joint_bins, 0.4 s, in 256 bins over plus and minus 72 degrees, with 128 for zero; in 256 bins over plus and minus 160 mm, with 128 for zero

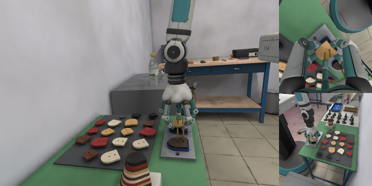R joints 9 37 131 -1 11 -94, 419 -58 36, 0 0 -100, 8 100 0, 50, tips 0 -34 147, 33 -11 147, 20 27 146, -19 25 146, -33 -11 146. Torso joints 651. Base. Camera 417 496 303, 23 -94 -26, -97 -21 -9

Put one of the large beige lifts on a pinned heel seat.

128 130 127 128 127 128 84 128 120 131 139 125 132 130 136 130 127 134 130 117 127 132 128 128 128 128
